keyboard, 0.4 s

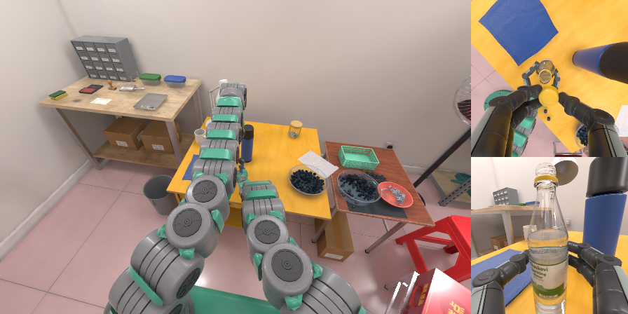R -14 837 815, -34 0 94, 94 0 34, 48, tips 0 -34 145, 12 31 146, -12 31 146. L 5 681 811, 0 100 0, 76 -1 64, 21, tips 0 20 145, 12 -19 147, -12 -17 146. Camera 942, 0 70 71, 100 0 0

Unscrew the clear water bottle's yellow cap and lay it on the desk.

R> x15 thumb 0 1 -1 L> d53 f4 s23 e41 x15 thumb 0 -5 -3 index 0 4 -3 middle 0 5 -3
